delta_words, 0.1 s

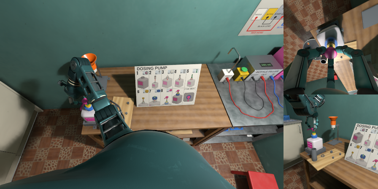R -317 653 365, 0 100 0, 78 0 63, 30, tips 0 -23 152, 20 12 152, -20 11 152. Base. Head 8 58. Camera 878, 0 85 53, 100 0 0

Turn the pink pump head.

R right 0 tipaway 0 close 15t500504499i496497499m504498499
